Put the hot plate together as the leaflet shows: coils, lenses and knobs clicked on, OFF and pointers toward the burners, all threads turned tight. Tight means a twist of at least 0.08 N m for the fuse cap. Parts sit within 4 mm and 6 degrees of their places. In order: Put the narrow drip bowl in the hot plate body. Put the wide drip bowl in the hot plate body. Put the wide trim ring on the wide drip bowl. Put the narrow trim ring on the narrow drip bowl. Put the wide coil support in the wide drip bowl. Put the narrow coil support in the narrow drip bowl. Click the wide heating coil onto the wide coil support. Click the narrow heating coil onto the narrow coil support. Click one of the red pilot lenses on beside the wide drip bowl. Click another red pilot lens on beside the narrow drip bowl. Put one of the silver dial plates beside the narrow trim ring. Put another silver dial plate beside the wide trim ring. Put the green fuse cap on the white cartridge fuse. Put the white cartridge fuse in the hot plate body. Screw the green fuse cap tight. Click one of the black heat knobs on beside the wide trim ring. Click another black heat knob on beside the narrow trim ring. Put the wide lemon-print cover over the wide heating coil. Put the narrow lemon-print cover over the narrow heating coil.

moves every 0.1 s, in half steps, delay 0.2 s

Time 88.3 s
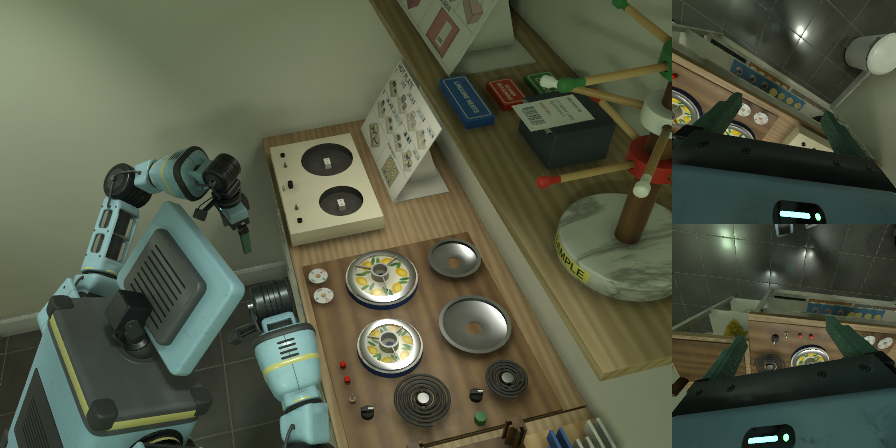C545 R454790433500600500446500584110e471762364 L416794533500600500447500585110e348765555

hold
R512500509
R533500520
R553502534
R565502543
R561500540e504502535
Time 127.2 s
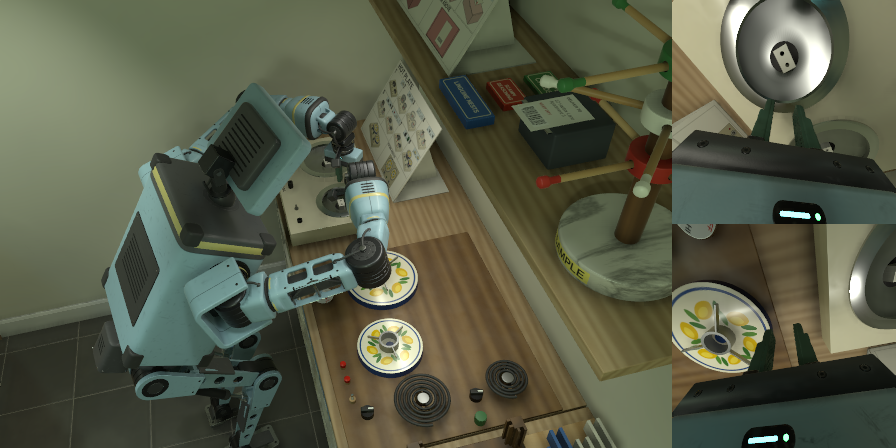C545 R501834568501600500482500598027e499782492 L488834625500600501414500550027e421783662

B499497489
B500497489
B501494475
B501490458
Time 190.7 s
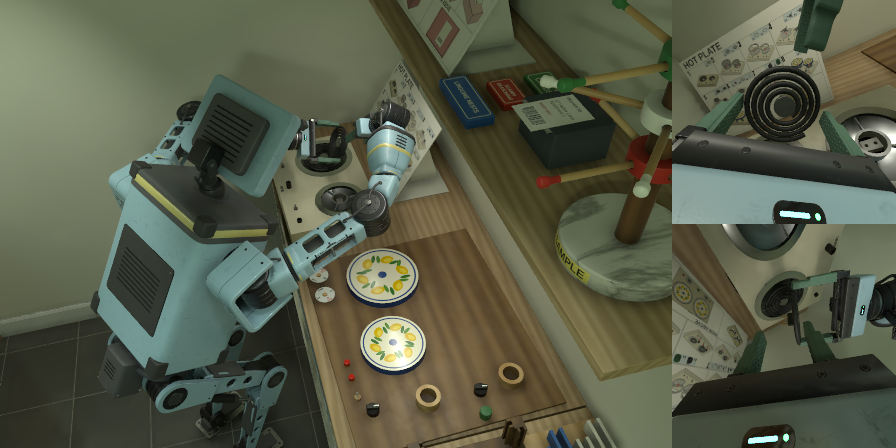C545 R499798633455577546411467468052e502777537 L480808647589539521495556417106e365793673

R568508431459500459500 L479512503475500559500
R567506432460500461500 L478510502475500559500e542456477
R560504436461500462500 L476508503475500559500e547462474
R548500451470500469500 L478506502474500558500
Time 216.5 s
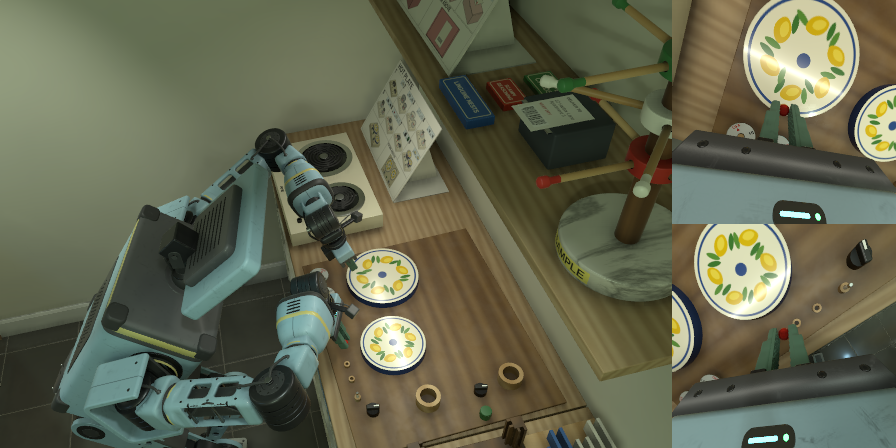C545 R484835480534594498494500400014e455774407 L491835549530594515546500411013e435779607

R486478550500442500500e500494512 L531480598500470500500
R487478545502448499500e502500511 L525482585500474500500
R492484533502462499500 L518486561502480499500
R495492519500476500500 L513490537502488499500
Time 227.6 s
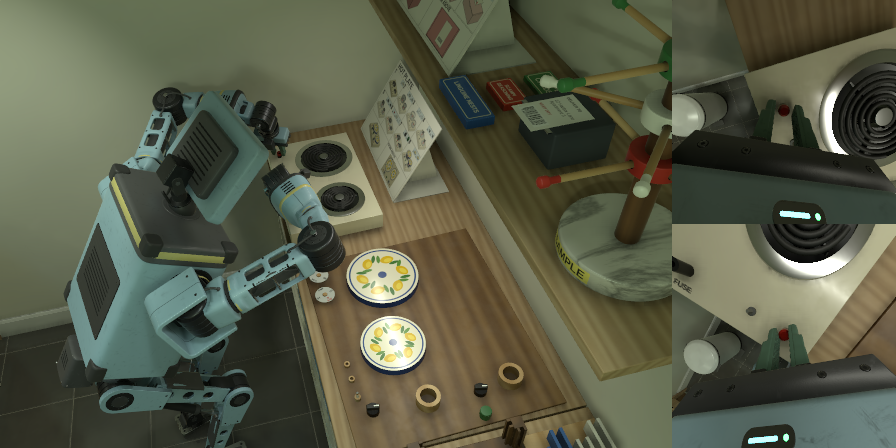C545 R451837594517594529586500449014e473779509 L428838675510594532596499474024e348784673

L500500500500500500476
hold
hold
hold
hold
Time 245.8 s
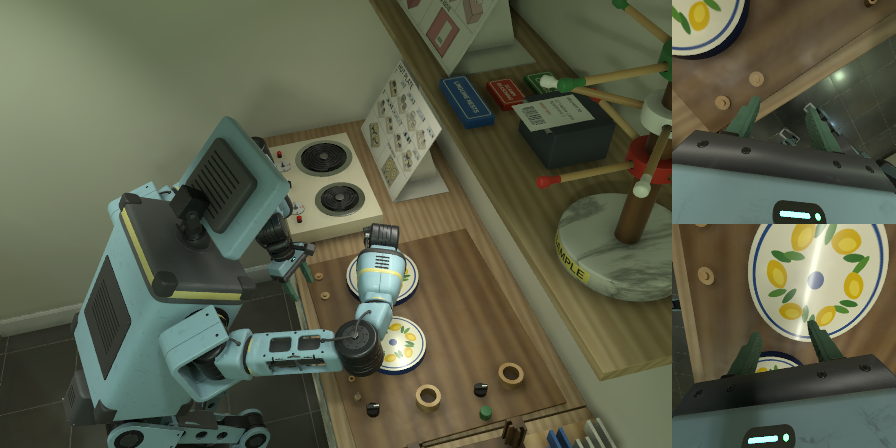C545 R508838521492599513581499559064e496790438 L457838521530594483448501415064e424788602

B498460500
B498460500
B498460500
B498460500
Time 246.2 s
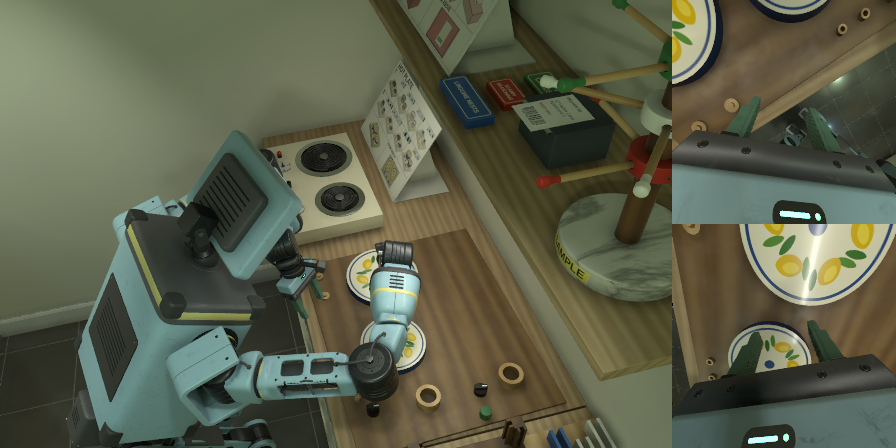C545 R515838505492599513581499559064e504790422 L464838505529594483448501415064e431788587

B498461500
B499461500
B499462500
B498463499
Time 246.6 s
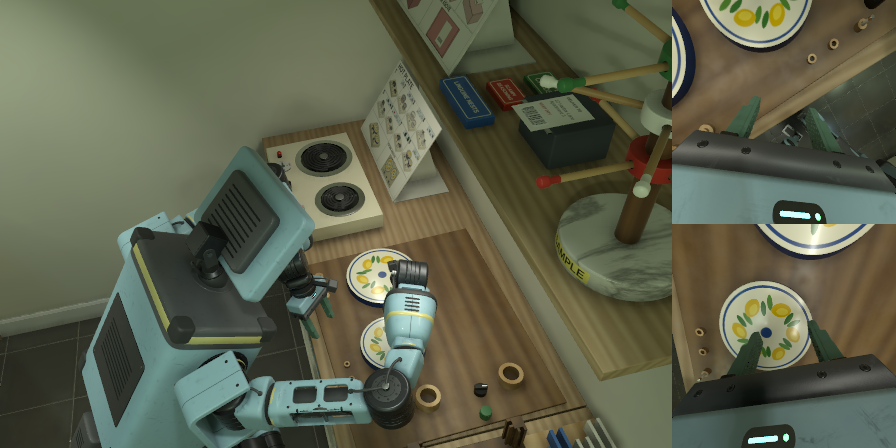C545 R523838490492599513581499559064e511790407 L471838490529594483448501415064e439788572

B498465499
B498466500
B499467500
B499469500
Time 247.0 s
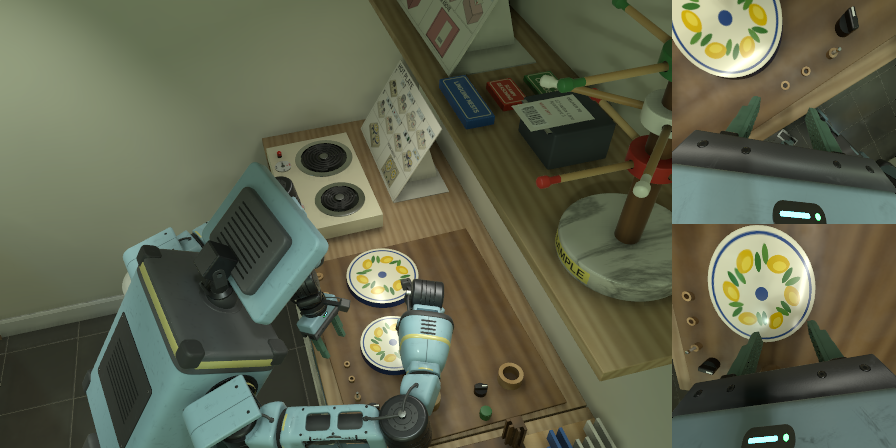C545 R529838475492599513581499559064e517790393 L478838475529594483448501415064e445788557

B499472500
B499474500
B499476500
B499479500
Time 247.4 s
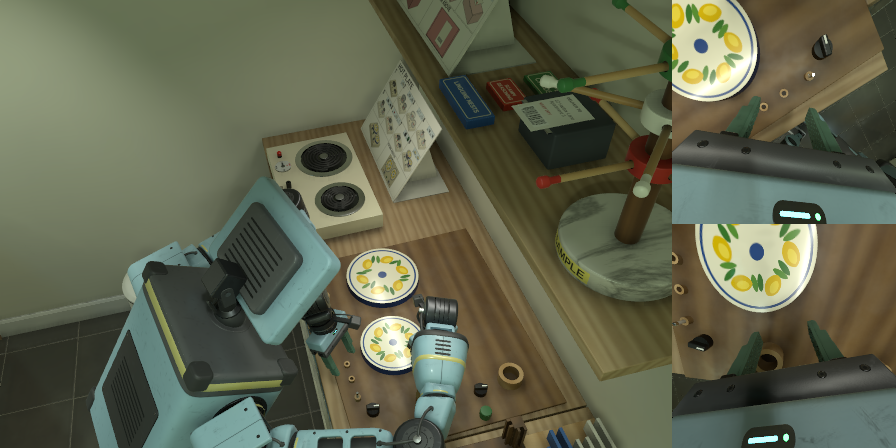C545 R535838464492599513581499559064e523790381 L484838463529594483448501415064e451788546

B499481500
B499484500
B499487500
B500490500
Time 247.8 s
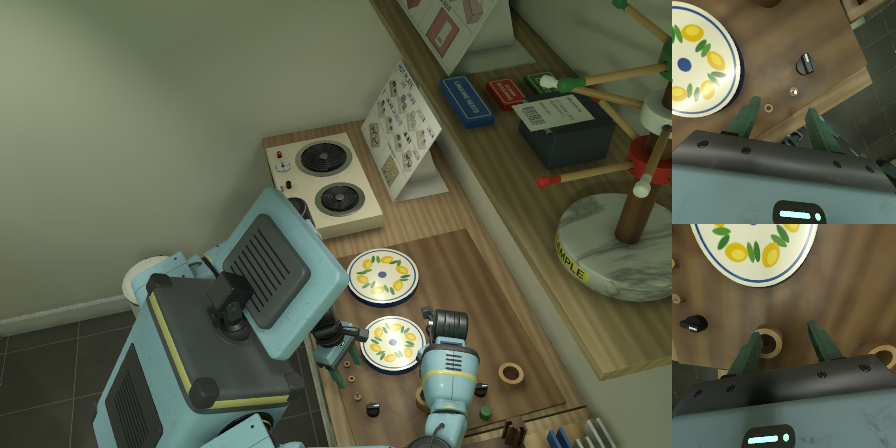C545 R539838455492599513581499559064e526790374 L488838455529594483448501415064e454788539

B500493500
B500496500
hold
hold
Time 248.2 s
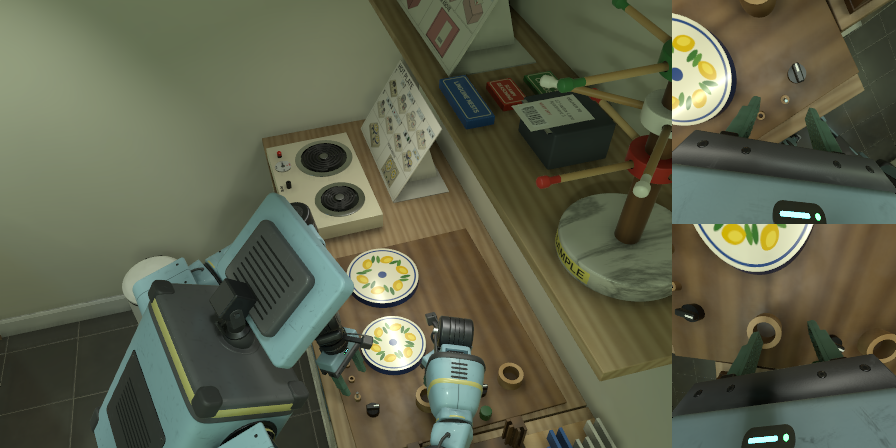C545 R541838452492599513581499559064e528790371 L489838452529594483448501415064e456788536

hold
hold
hold
R524500486496496498475 L501504497500500500460
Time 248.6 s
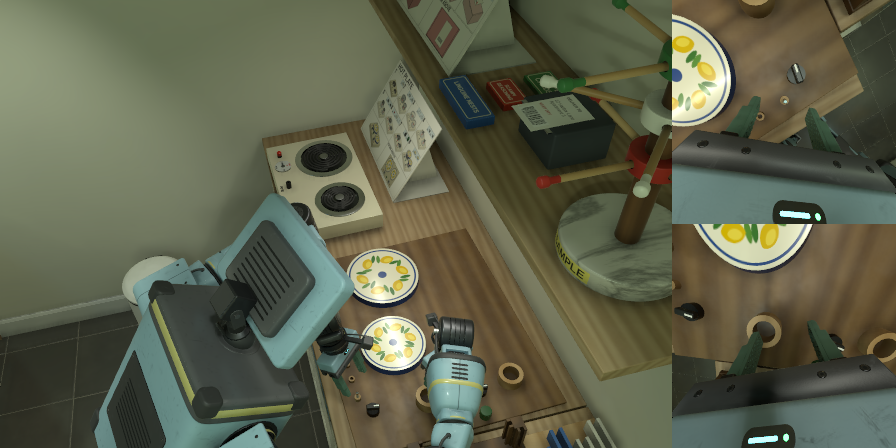C545 R541838452492599513581499559064e528790371 L489838452529594483448501415064e456788536

R551502468492492495500 L503508493
R576504452490490492500 L505510492
R588506445489486490500 L505510492
R586508444488486491500 L502510496498498501500
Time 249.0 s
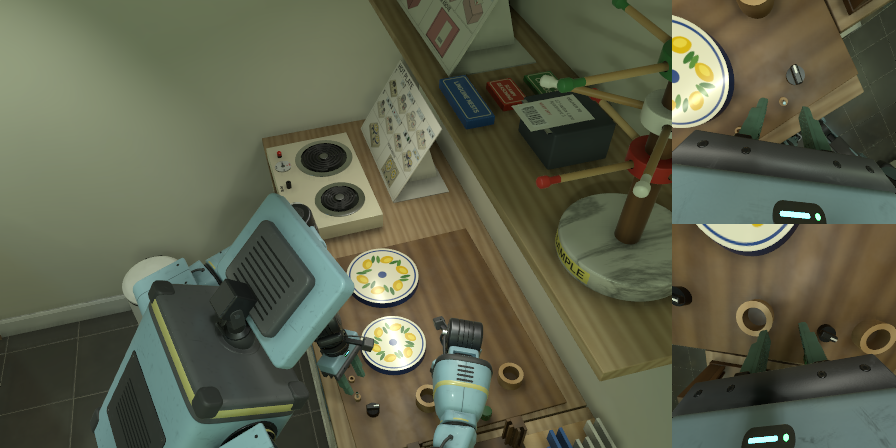C545 R550838446495600508578499563039e528790370 L490839451529594483448501415030e457788535

R574512452488488491500 L501512497
R548524471491492493500 L500510500500500500500
R522534487 L500508500
R507524496
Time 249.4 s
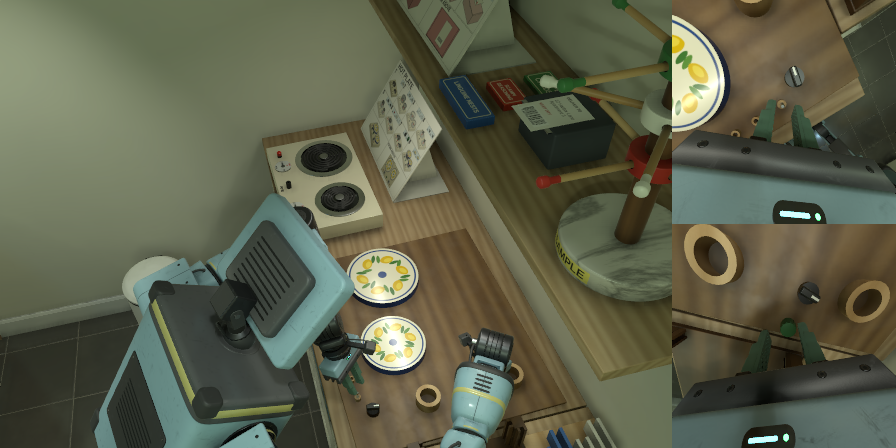C545 R565841436500600500572500569039e528791370 L490841450529594482448500414024e457790534

hold
hold
hold
hold
R502514499 L502514499
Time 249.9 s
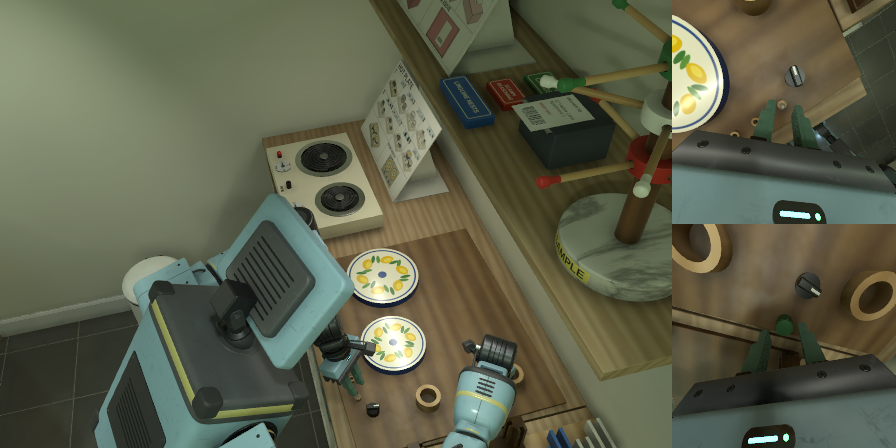C545 R566844435500600500572500569039e528793370 L490842450529594482448500414024e457790534

R502526496 L503526498
R502530496 L503530498
R500524500e500504500 L502526499
R498522501e500502500 L500516500
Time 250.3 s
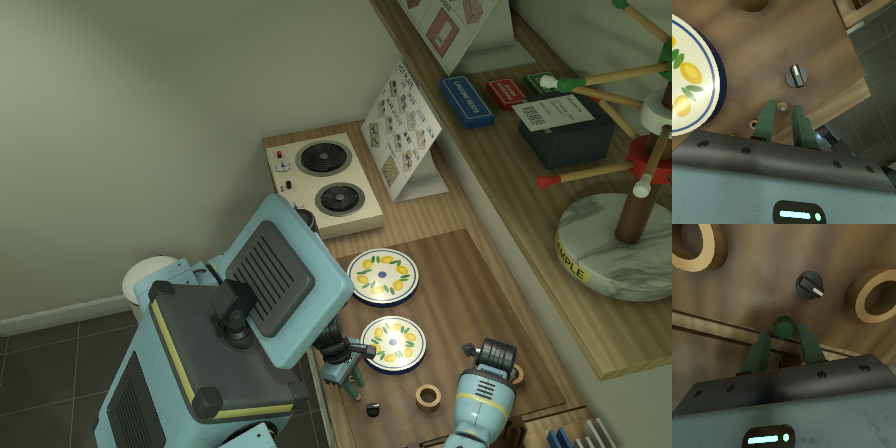C545 R567848435500600500572500569039e528795369 L491846450529594482448500414024e458793534

R500520500
R500516500
hold
hold
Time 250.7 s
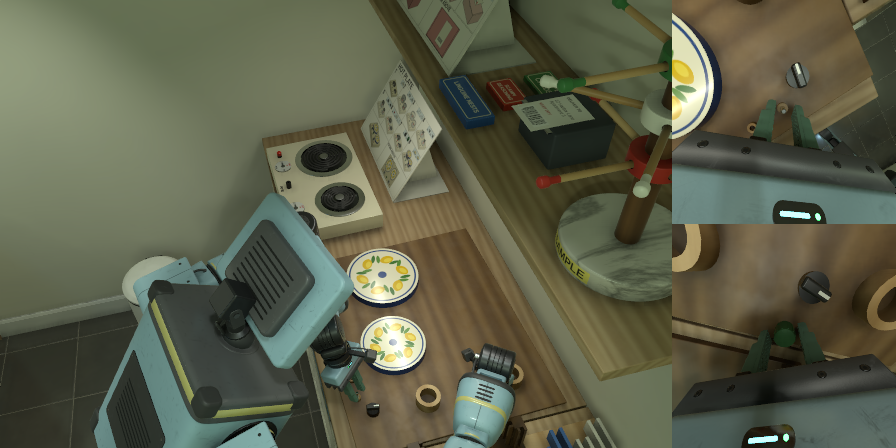C545 R567852435500600500572500569039e528795369 L491848450529594482448500414024e458794534

hold
R500500500502500499461 L500500500500500500476
hold
hold
hold
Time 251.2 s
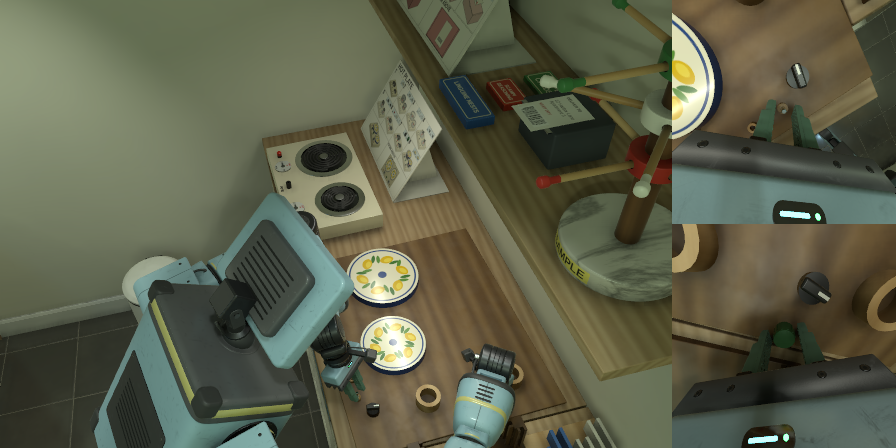C545 R566852435500600500572499569026e528796369 L491848450529594482448500414015e458794534

hold
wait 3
R498488501 L500490500
R493466504 L500476500
R480454514500488500500 L503462510500498500500
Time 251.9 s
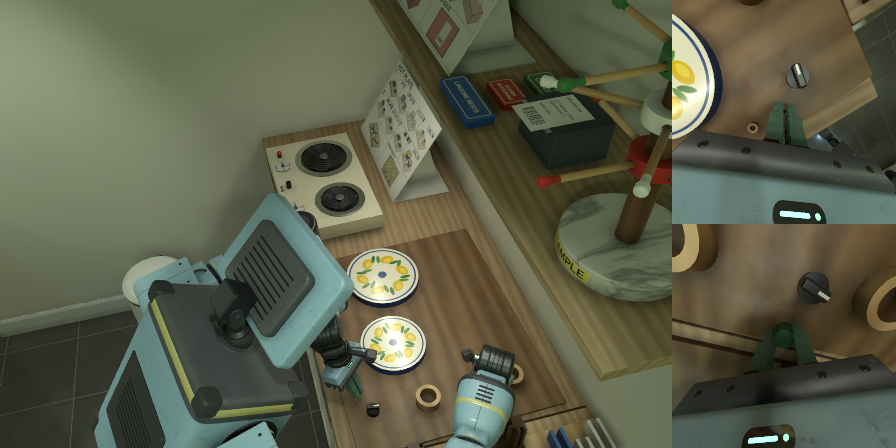C545 R566852435500600500572499569026e528795369 L491847450529594482448500414005e458793534

R463462527498468501500 L512452523500494500500
R446468539498450501500 L521450543500490500500
R438468548500442500500 L529452564500484500500
R432468550500442500500 L533454576500480500500
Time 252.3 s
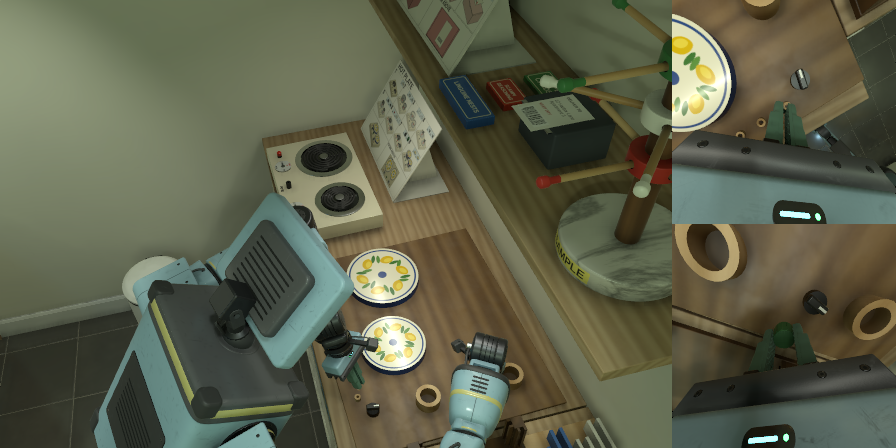C545 R559843440500600500556500583026e528792371 L493838455530594484452500412005e455789537

R430468551500442500500 L535454579500480500500
R432468550500442500500 L534454577500482500500
R435470548498444501500e495478535 L533458571500482500500
R446476539499454503500 L528466558500484500500e476480519
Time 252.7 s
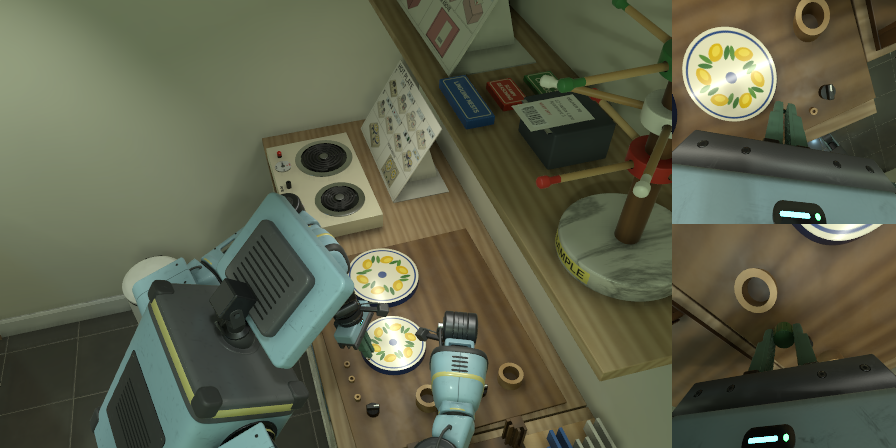C545 R545836451501600500515500599026e528789377 L501828471532594488465500406005e448785545

R463482527501468502500 L518476543500490500500
R479488515500482500500 L512484523502494499500
R491496508500492500500 L505496509
hold
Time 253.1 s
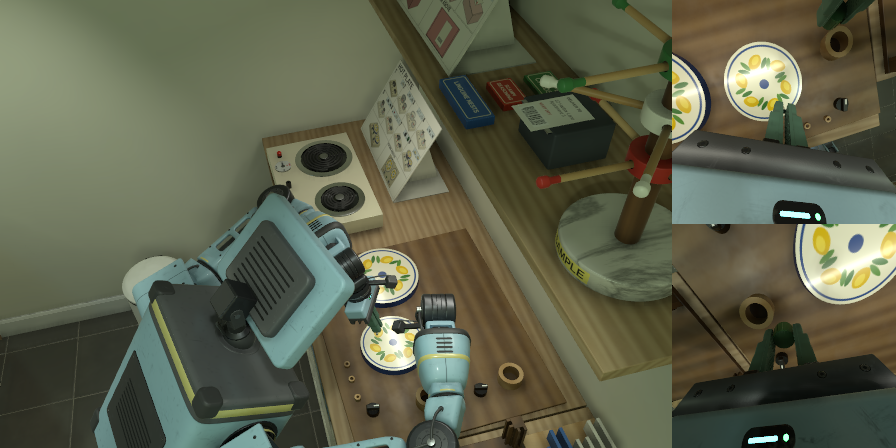C545 R536832458500600500489500599026e527786382 L505823481533594491473500404005e444782548

hold
hold
B500501501
B502505504
L498500501 B504511508
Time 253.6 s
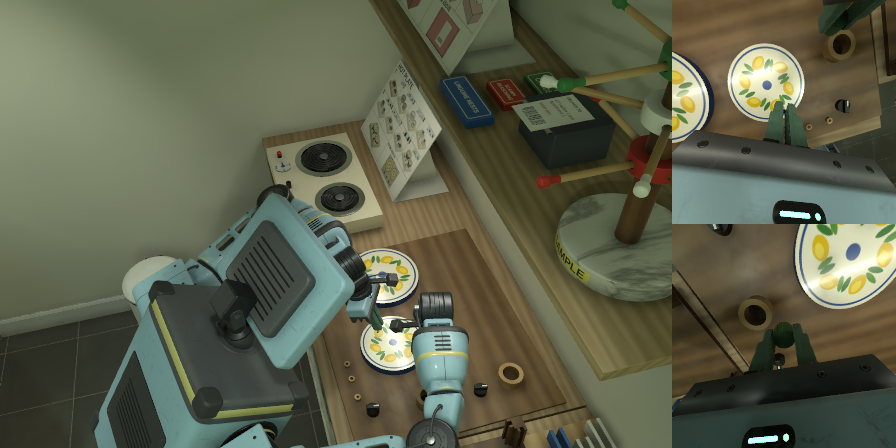C545 R536832458500600500488500599026e527786383 L505823481533594491473500404005e444782548

B506517512
B508522515
B510526518
B511529521
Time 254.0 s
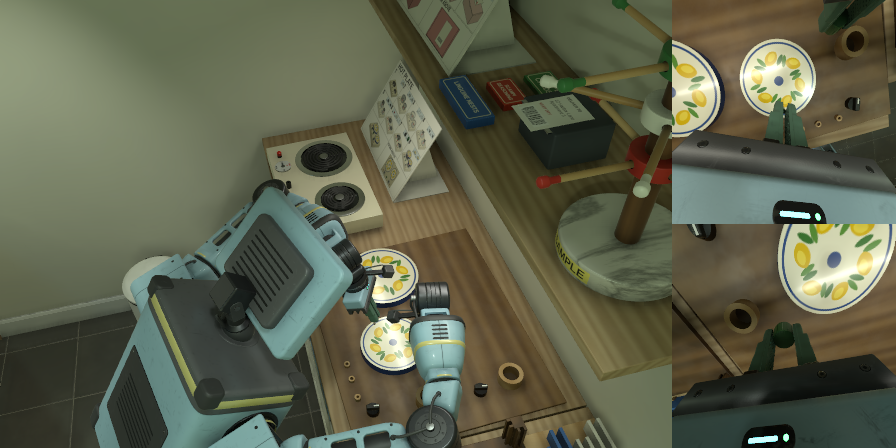C545 R534832470500600500485500599026e528786394 L502823492533594492476500403005e439782557

B512532524
R500500500 B513535526
B514537527
B514537527
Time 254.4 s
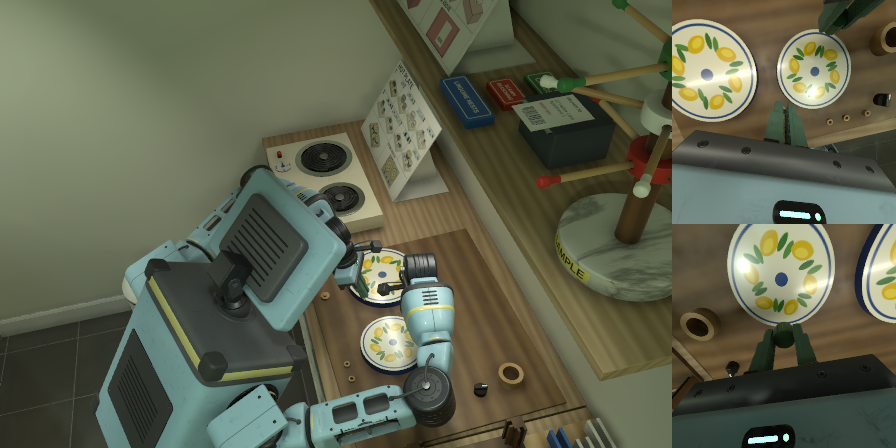C545 R528832493500600500478500598026e528786418 L495823513534594495483500401005e428782574

B513536526
B512535525
B512533524
B511530522
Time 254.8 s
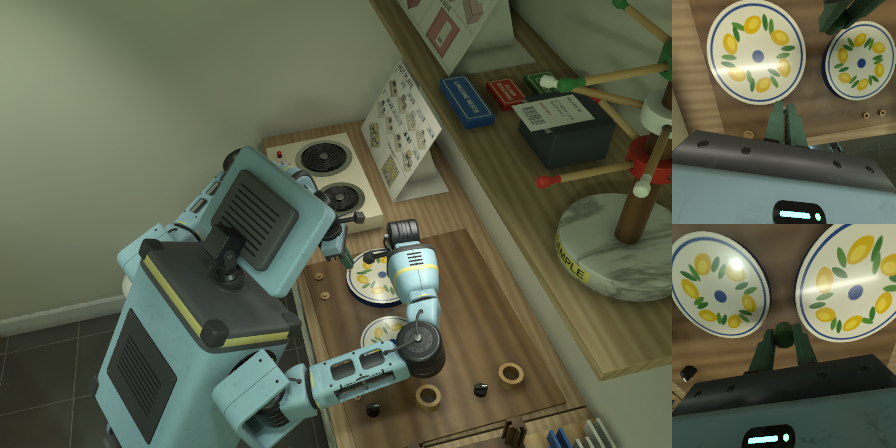C545 R520832520500600500471500596026e525786445 L485823537534594497491500400005e413782592

B510526519
B508522516
B507517513
B505512509
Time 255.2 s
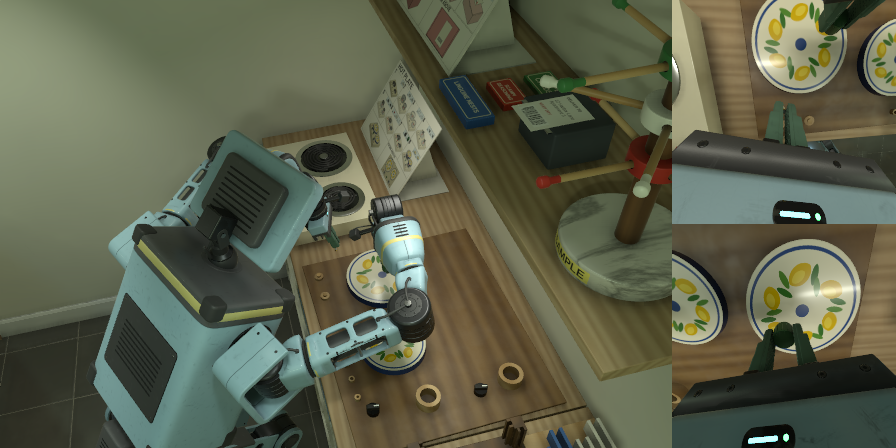C545 R512832540500600500465500594026e522786464 L477823555534594499497500400005e402782605

B502506505
B501503502
B505506505
B510512510
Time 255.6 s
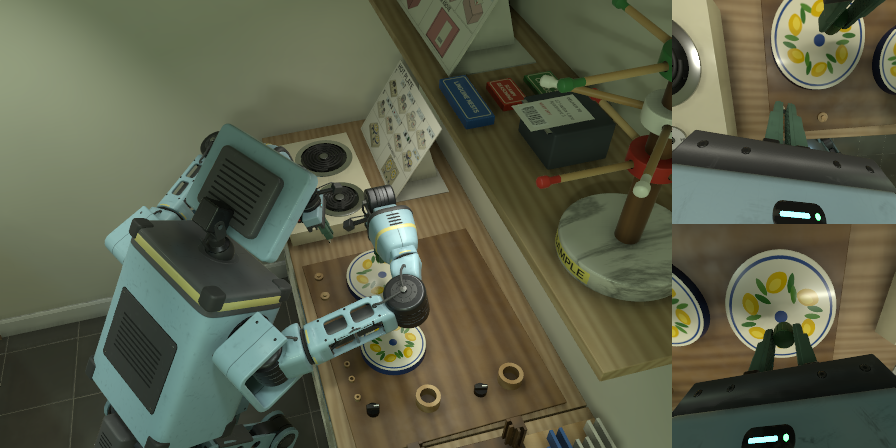C545 R510832545500600500463500593026e521786471 L474823560534594500499500400005e398782609

B515518516
B519524521
B523529525
B526533528
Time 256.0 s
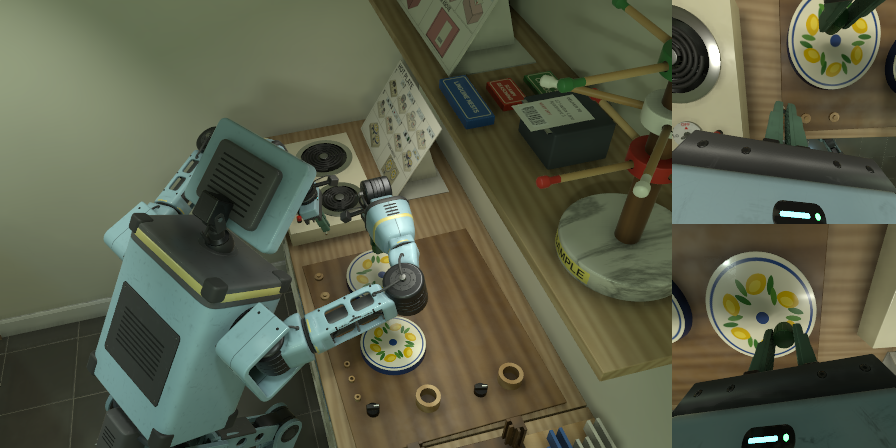C545 R506832560500600500459500591026e521786486 L470823573534594502503500400005e392782619

B528535530
B528536531
B528536532
B528535531
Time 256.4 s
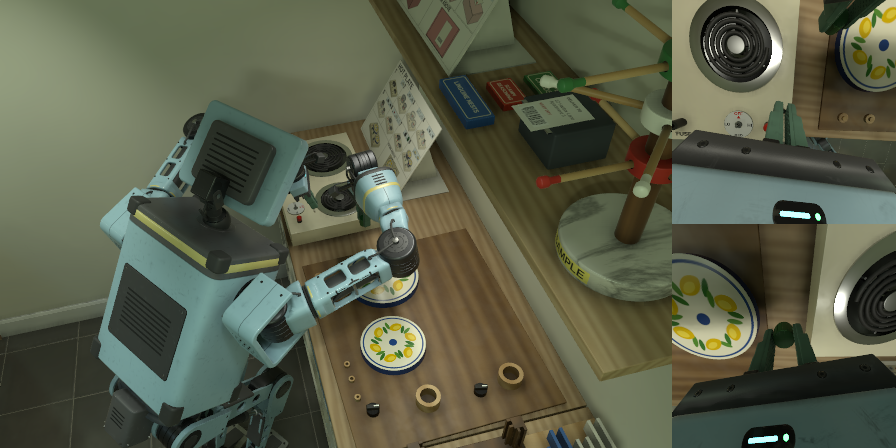C545 R497832589500600500451500587026e518786516 L459823599534594504512500401005e377782637

B526533529
B524530526
B520526523
B516520518
